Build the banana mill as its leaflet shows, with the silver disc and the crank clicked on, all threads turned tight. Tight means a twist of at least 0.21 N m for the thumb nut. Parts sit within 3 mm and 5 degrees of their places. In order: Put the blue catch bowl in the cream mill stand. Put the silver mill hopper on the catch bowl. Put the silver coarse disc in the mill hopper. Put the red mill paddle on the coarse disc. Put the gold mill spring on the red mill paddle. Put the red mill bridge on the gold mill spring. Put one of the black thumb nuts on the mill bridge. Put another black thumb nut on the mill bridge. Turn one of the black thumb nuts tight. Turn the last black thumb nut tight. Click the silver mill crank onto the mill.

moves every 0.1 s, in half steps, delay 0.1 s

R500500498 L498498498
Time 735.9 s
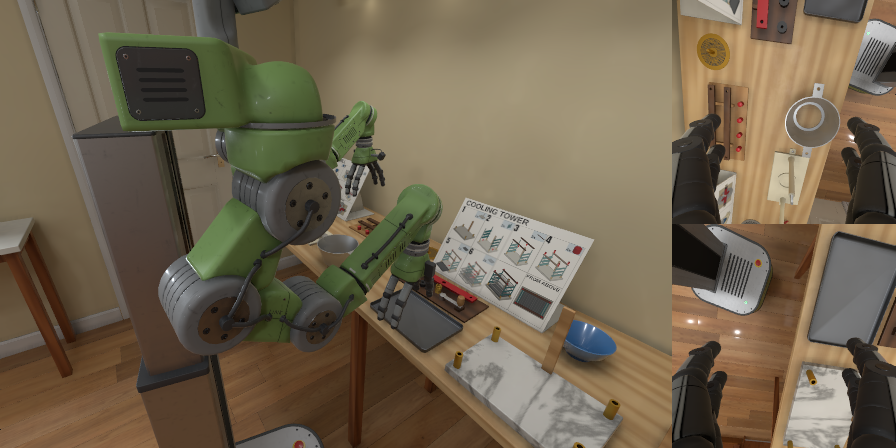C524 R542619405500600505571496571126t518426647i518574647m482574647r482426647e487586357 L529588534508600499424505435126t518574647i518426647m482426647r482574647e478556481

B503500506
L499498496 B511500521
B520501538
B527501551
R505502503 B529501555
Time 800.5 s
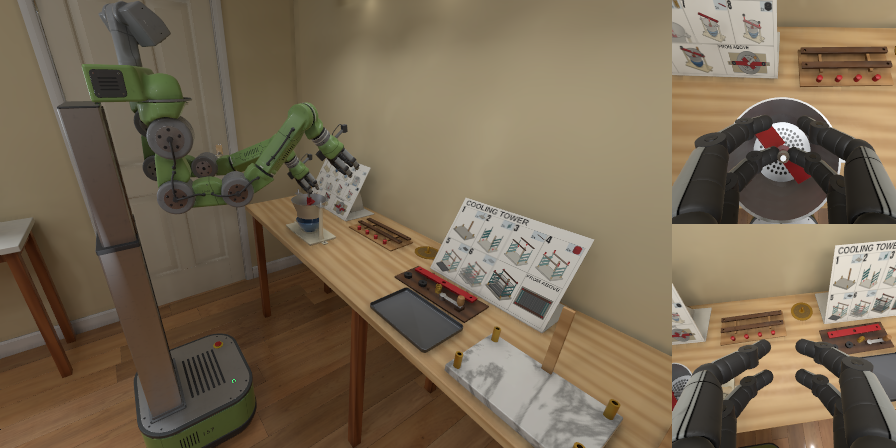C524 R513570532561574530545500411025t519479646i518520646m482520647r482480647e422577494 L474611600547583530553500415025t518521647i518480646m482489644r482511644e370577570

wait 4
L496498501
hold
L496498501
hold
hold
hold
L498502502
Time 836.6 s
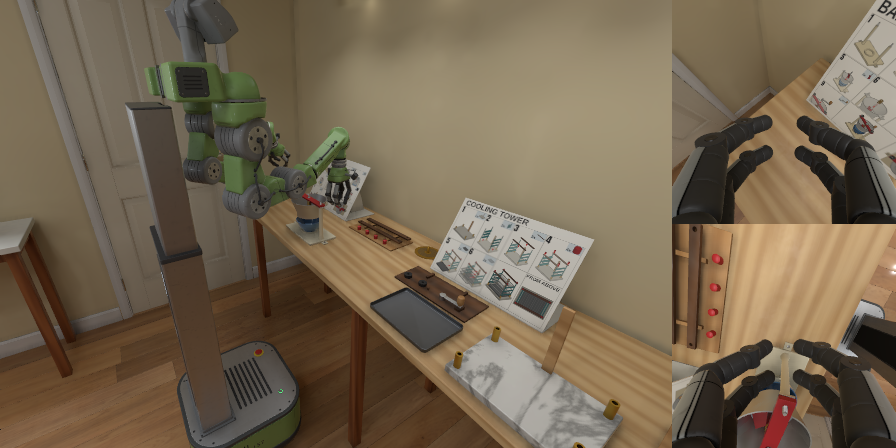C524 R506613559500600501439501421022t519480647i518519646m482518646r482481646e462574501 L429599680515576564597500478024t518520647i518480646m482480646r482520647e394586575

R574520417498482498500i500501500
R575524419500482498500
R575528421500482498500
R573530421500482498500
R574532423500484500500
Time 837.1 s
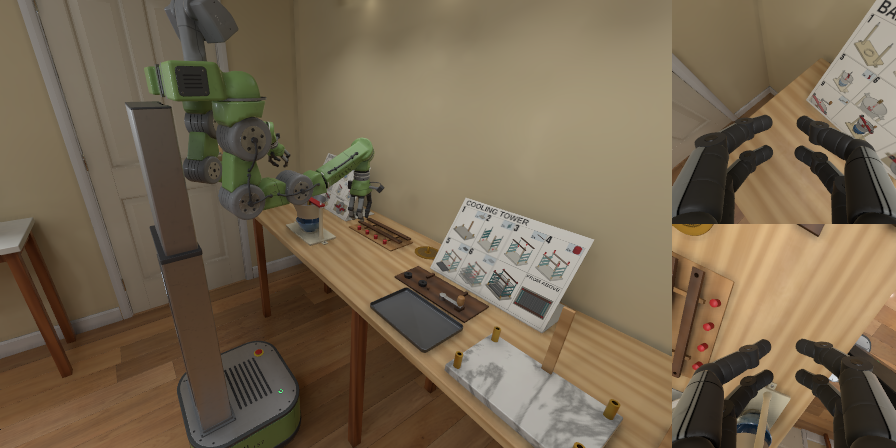C524 R527619538500600501454501411025t519480647i518520647m482520646r482480647e467575491 L429599680515576564597500478024t518520647i518480646m482480646r482520647e394587575

R574536425500484500500
R576538427498482498500
R574540427498482498500
R574540427500482498500
R574540427500482498500
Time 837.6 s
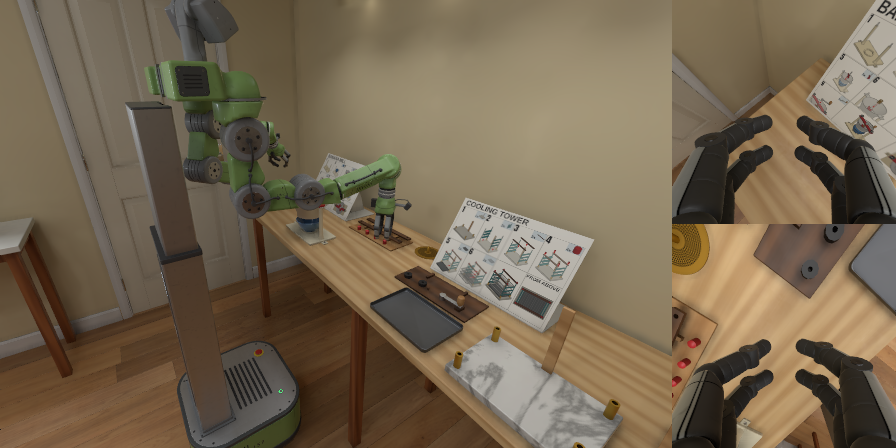C524 R547630518499600500469499405025t519480647i518520647m482520646r482480647e477577486 L429599680515576564597500478024t518520647i518480646m482480646r482520647e394587575

R573540427500484498500
R571542430500484498500
R566544437502484498500
R542550458
R515552483499496496500
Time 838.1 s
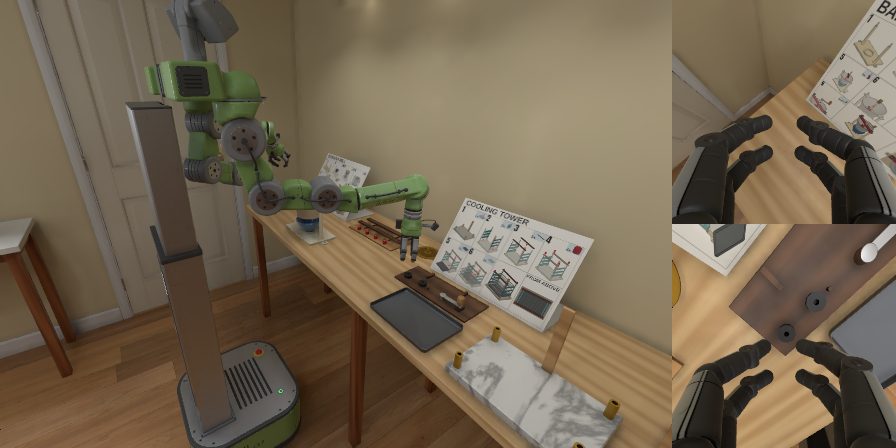C524 R567642500499600500484500401025t519480647i518520647m482520646r482480647e491577481 L429599679515576564597500478024t518520647i518480646m482480646r482520647e394587575

R502538498
R498518502500500498500
R497506503
R498502500
hold
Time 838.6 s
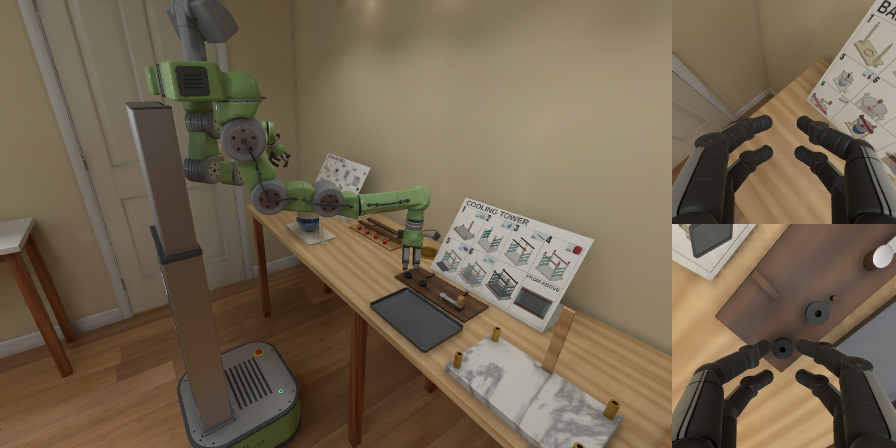C524 R567650499500600500484500401025t519480647i518520647m482520646r482480647e493580481 L429599679515576564597500478024t518520647i518480646m482480646r482520647e394587575

hold
hold
hold
R496498501
hold
hold
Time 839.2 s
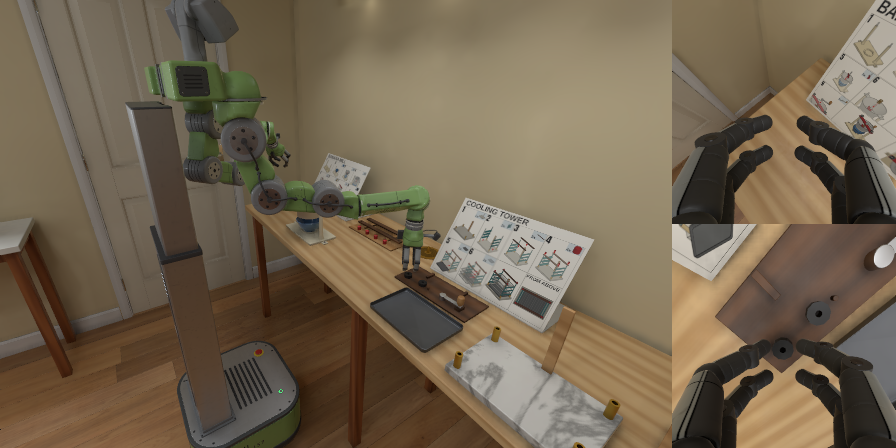C524 R567650499500600500484500401025t519480647i518520647m482520646r482480647e493580481 L429599679515576564597500478024t518520647i518480646m482480646r482520647e394587575

hold
R498516500
R498532500
R496536501
R498530500
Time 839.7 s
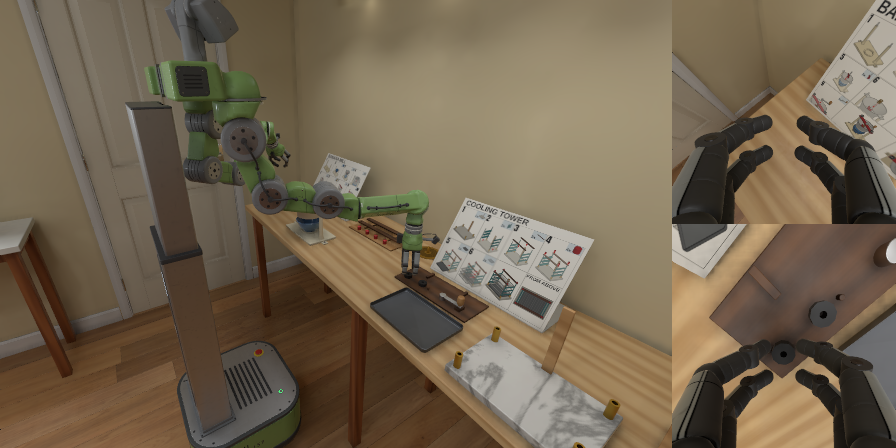C524 R567654499500600500484500401025t519480647i518520647m482520646r482480647e493581481 L429599679515576564597500478024t518520647i518480646m482480646r482520647e394587575

R500524498
R498518498
hold
hold
hold
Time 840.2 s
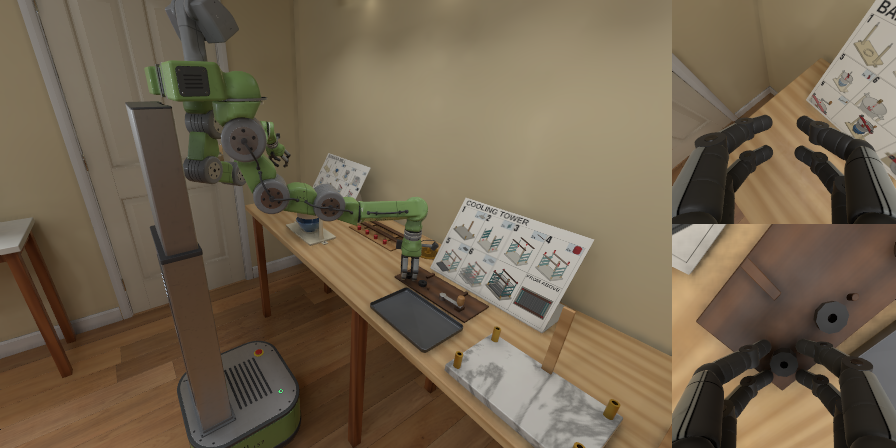C524 R567659499500600500484500401025t519480647i518520647m482520646r482480647e493583481 L429599679515576564597500478024t518520647i518480646m482480646r482520647e394587575

hold
Rt500506500i500495500m500495500r500505500
hold
Rt500506500i500495500r500506500
Rt500506500i500495500m500495500r500506500
Ri500495500m500495500r500506500
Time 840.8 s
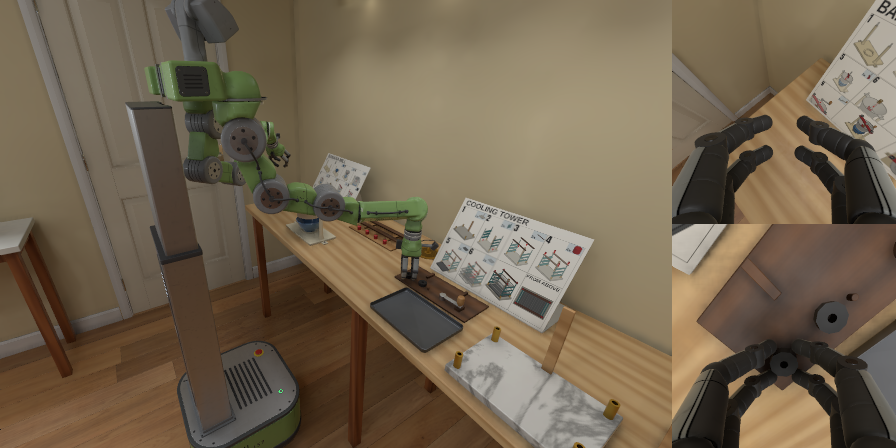C524 R567659499500600500484500401014t519486647i518516647m482516646r482485647e493583481 L429599679515576564597500478024t518520647i518480646m482480646r482520647e394587575

Ri500495500m500495500
Rt500504498i500495498m500496498r500505498
Rt500507497i500490496m500491496r500510496
Rt500509496i500489495m500489495r500512495
Rm500490496
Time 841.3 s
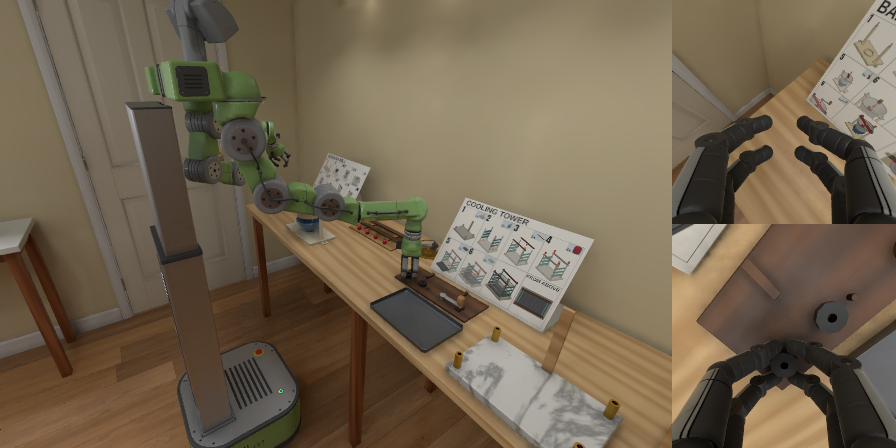C524 R567659499500600500484500401002t519491646i518510646m482511646r482491646e493583481 L429599679515576564597500478024t518520647i518480646m482480646r482520647e394587575

Rr500509496
Rt499503499i500495498m500495498r500506497
Rt499502499i500496498m500497499r500504498
R498488500t499501499i500498499m500498499r500503498
R498464500t499501500m500499500r500502499
R488446511i500499500
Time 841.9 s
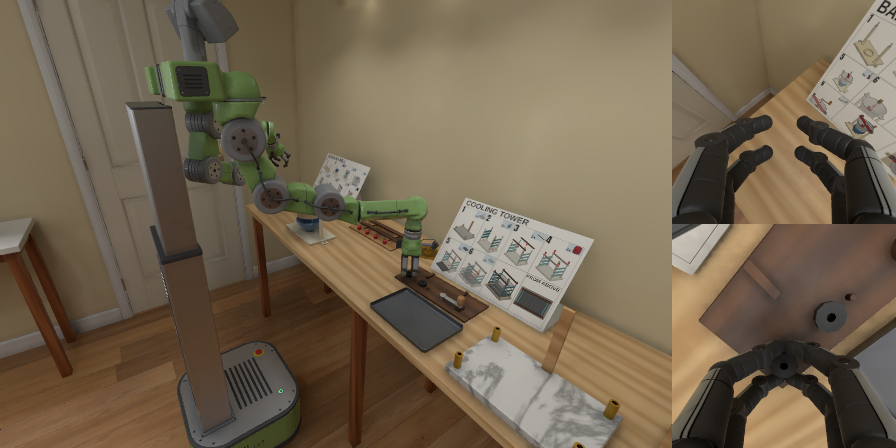C524 R567658500500600500484500401000t519493645i518508645m482508645r482493645e493583481 L429599679515576564597500478024t518520647i518480646m482480646r482520647e394587575

R470438533t500502499i500497499m500497499r500504498
R454442553
R443446567500498500500t500501499i500498499m500498499r500502499
R438452572t499500500
R436456575t499501500i500497499m500497499r500503499
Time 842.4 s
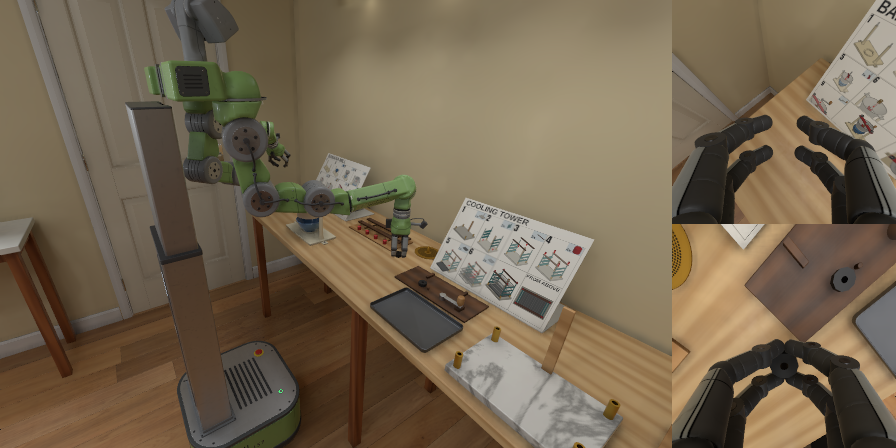C524 R557643512501600500485500401000t519493645i518508645m482508645r482492645e485581484 L429599679515576564597500478024t518520647i518480646m482480646r482520647e394587575

R436456575t499503499i500496498m500496498r500505498
R436456575
R436456575t500502499m500497499
R436456575i500497499r500504498
R436456575
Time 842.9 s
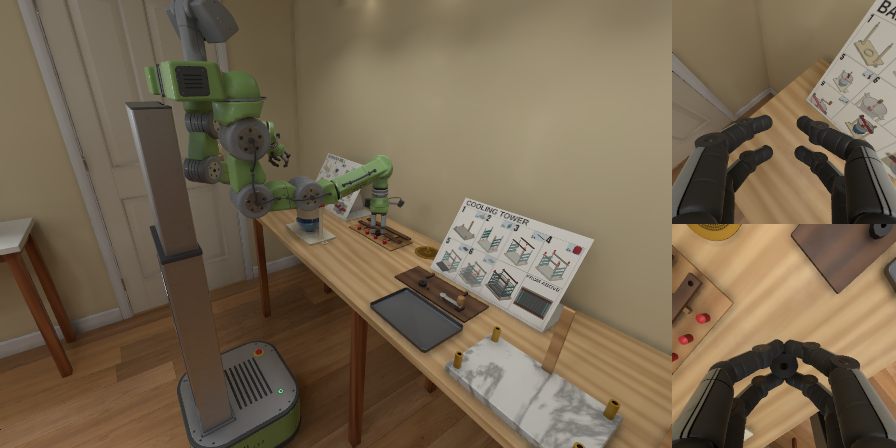C524 R540631532501600500485500401000t519493645i518508645m482508645r482493645e476579490 L429599680515576564597500478024t518520647i518480646m482480646r482520647e395587575

R434460573500498502500
R434462573i500497499r500503499
R434464575
R432466574
R430468574
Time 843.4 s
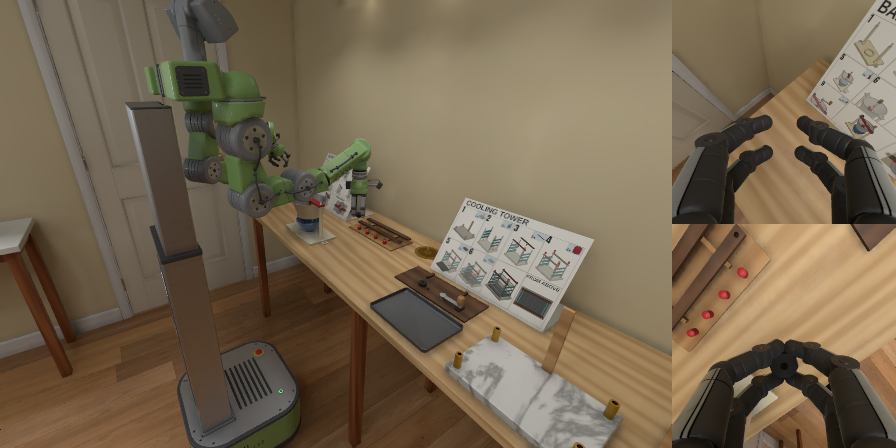C524 R522620553501600499486500401000t519493645i518508645m482508645r482492645e470575498 L429599680515576564597500478024t518520647i518480646m482480646r482520647e394587575

R430470574e483476536 Le500502502
R430476574m500498499e484478538
R430478574e484484542
R427480573502498502500e483488546
R427482573t499501500i500498499e481488547
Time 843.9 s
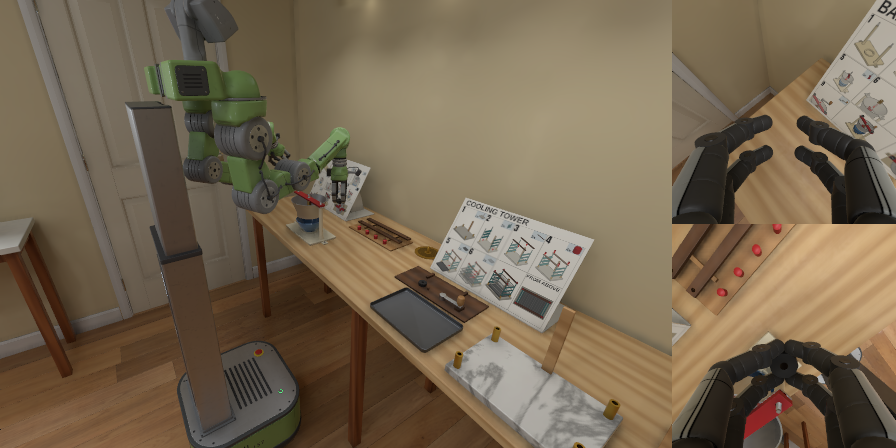C524 R503614574501600499486499401000t519493645i518508645m482508645r482492645e465570509 L429600680515576564597500478024t518520647i518480646m482480646r482520647e395587575

R426484573e479488547 Le500494500
R425486571e479486554
R425486571e478482552
R425488571m500499500r500502499e477480554
R427486573t499500500i500499500
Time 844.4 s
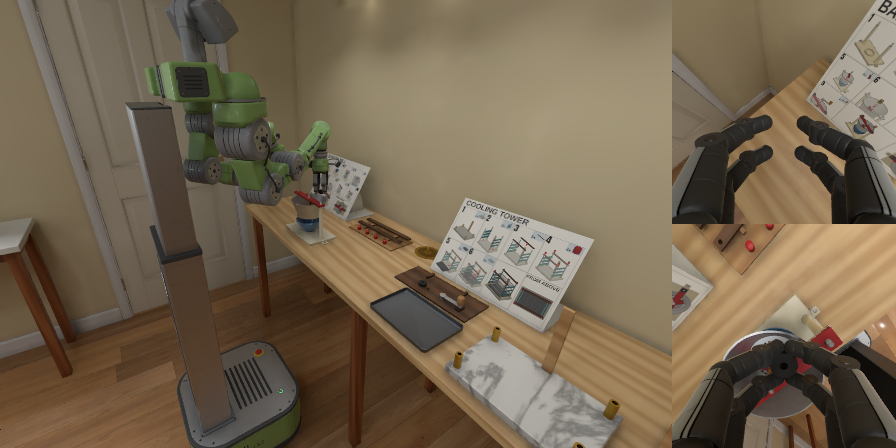C524 R483610595500600500487500401000t519493646i518508645m482508645r482492645e459566522 L429600680515576564597500478024t518520647i518480646m482480646r482520647e395587575

R427486573502498500500r500501500
R426486573i500499500m500499500
R425486571i500501500m500501500
R429486570t500499500r500500499
R444500555r500499500
